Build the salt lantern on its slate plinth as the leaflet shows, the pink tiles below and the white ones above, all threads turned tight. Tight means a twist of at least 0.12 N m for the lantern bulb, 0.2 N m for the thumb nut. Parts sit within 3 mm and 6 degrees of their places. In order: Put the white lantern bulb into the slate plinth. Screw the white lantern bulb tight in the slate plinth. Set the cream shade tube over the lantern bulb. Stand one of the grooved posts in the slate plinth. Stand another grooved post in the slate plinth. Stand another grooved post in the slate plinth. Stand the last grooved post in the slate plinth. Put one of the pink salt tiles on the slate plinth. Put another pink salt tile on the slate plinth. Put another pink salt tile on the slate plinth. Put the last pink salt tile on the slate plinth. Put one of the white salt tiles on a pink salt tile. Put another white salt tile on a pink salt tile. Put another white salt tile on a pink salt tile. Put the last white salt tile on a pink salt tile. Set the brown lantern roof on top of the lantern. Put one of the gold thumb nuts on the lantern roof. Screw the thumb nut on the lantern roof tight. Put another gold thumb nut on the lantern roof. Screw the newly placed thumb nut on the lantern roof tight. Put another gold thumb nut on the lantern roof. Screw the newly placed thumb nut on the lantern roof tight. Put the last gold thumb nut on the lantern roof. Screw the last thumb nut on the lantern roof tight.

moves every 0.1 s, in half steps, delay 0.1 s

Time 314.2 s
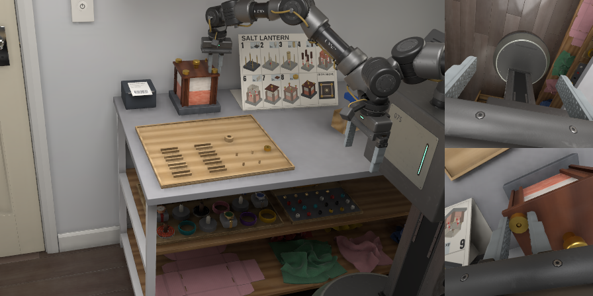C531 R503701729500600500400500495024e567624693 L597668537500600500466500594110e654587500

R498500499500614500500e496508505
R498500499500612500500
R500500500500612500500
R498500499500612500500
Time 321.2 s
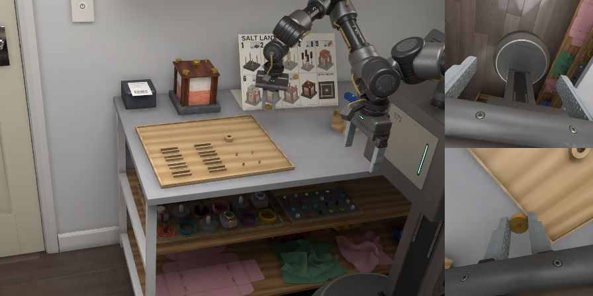C531 R553710685500600499401500513024e601618719 L596668537500600500466500594110e654587500

R494462629503528500500
R494462629503528500500e536486503
R492460628503526500500e523480493
R492460631503526500500e507470478
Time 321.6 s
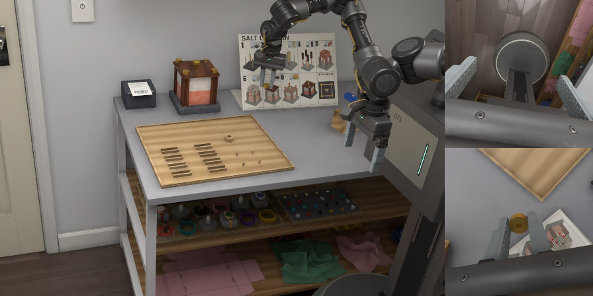C531 R552702712500600499405500532024e612618723 L597668537500600500466500594110e654587500

R494462629503526500500e491472473
R494460629503528500500e474482478
R492462618503526500500e462496483
R494468606503522500500e454506485
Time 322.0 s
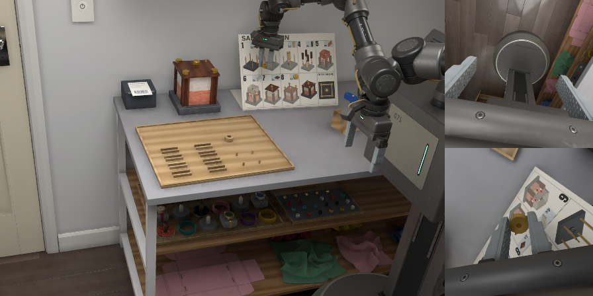C531 R551694739500600499413501550024e610613719 L597668537500600500466500594110e654587500

R494482576503514500500e461510488
R497494546503508500500e475508493
R500498520502504501500
R501498506502502501500
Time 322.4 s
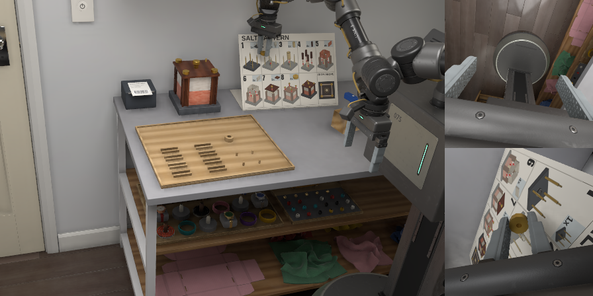C531 R550690755500600499420501560024e602615717 L596668537500600500466500594110e654587500

hold
hold
hold
hold
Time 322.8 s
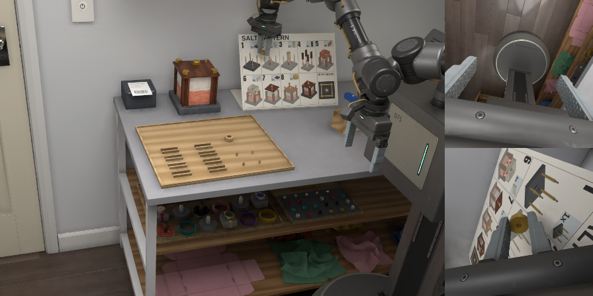C531 R550690756500600500420500560024e602615717 L597668537500600500466500594110e654587500

B504500500
B514500500
B528500500
B541500500
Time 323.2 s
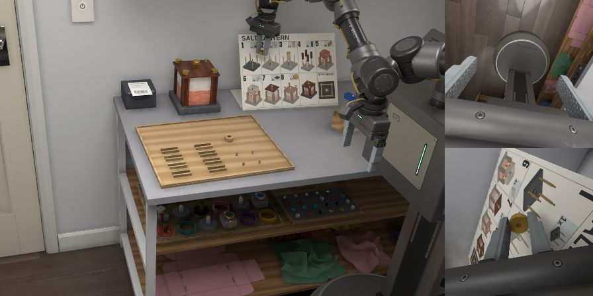C531 R547689755499600500420499560024e600615716 L594668536500600500466500594110e652586499

B551500500
B557500500
B558500501
B554500501
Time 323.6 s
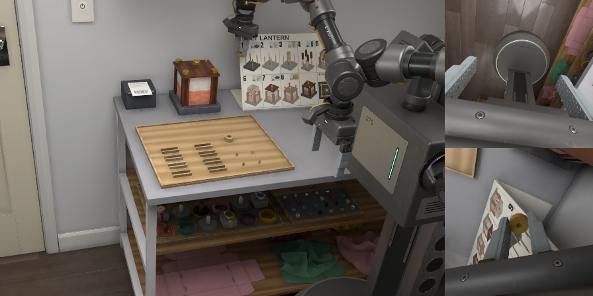C531 R524690747500600500420500560024e580615709 L571668528500600500466500594110e632587492

B547500500
B536500500
B522500500
B508500500
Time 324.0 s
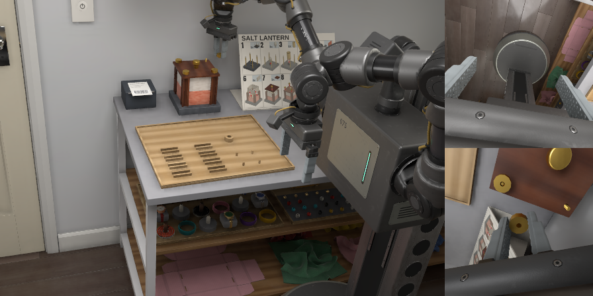C531 R506690740500600500420500560024e560615702 L553669521501600500466500594110e612587485

hold
hold
hold
hold
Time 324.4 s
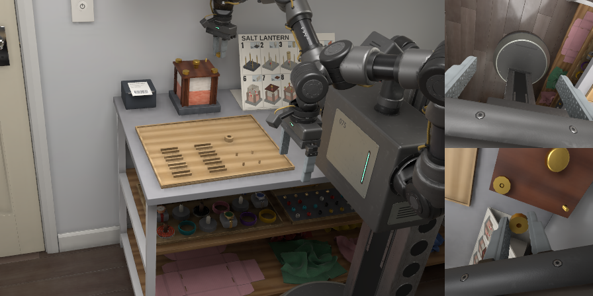C531 R506689740499600500420499560024e559615701 L554668522500600500466500594110e611586484

hold
hold
hold
hold
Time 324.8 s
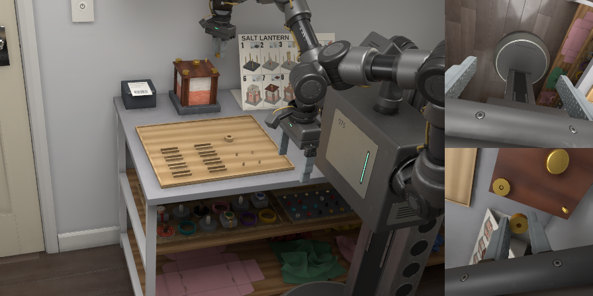C531 R506690740500600500420500560024e558615701 L553668521500600500466500594110e610587484

hold
R483494519
R466490544
R450488565
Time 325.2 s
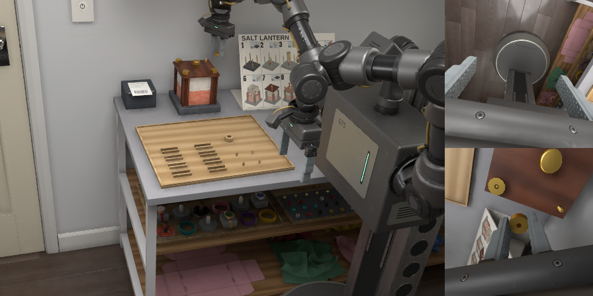C531 R504689743500600500420500560024e556616700 L553668521500600500466500594110e611587484

R443490570
R458502551
R479516527
R494514511
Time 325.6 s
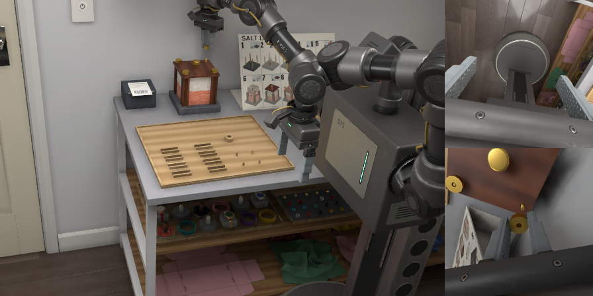C531 R494689755501600500420501560024e536629696 L553668521500600500466500594110e611587484

hold
hold
hold
hold
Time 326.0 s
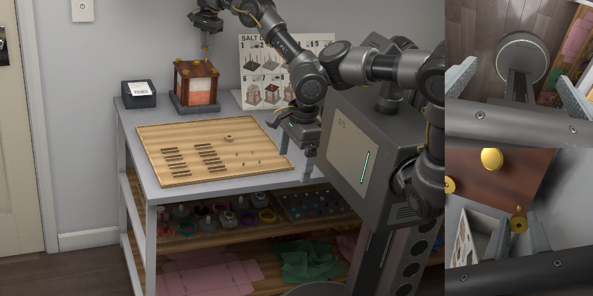C531 R494690756500600500420500560024e535631697 L553668521500600500466500594110e611587484

hold
R501514498
R500530500
R500536500
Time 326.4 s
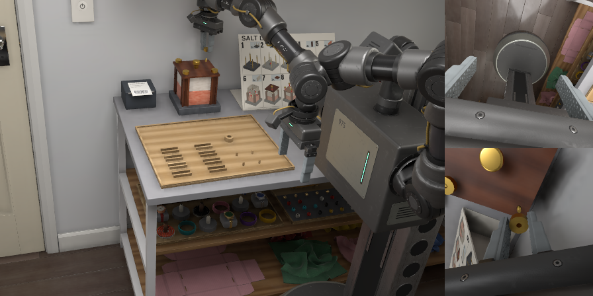C531 R494692756500600500420500560024e535631698 L553668521500600500466500594110e611587484

R500532500
R500522500
R501514498
R501508498
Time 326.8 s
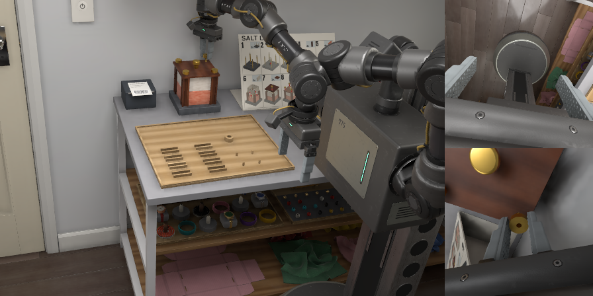C531 R494698756500600500420500560024e536633700 L553668521500600500466500594110e611587484

hold
R500500500
hold
R500500500
R500506500
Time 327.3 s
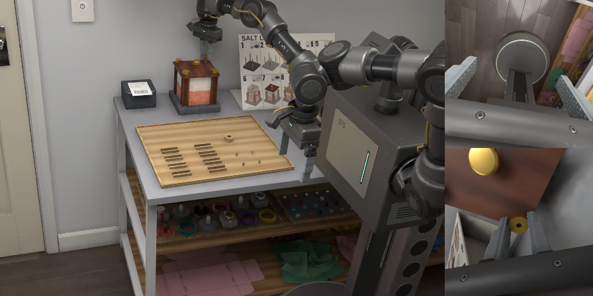C531 R494699756500600500420500560024e537633700 L553668521500600500466500594110e611587484

R502510501500508500500
R502508501500550500500
R500504500498594499500
R500500500500616500500
